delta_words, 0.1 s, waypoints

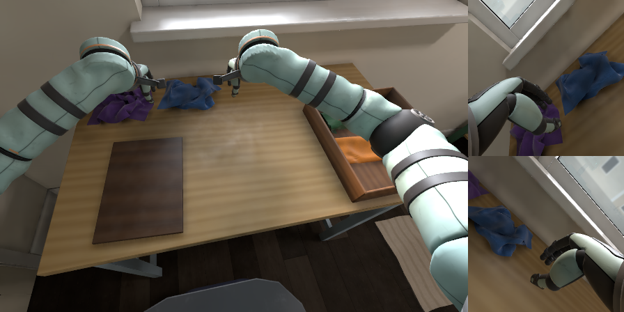R 15 387 478, -8 99 11, -18 -13 98, 28, tips 13 19 104, 18 60 105, 4 60 106. L -207 392 447, 4 99 13, 18 12 -98, 28, tips 13 -19 104, 18 -59 106, 4 -60 105. Base. Camera 492, 4 84 54, 100 -5 0

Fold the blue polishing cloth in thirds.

R left 21 down 34 away 35 tipnear 1 tipright 1 open 1t500499499i500500500 L left 1 down 34 away 39 tipnear 1 tipleft 2 open 1t500499500 B500500500
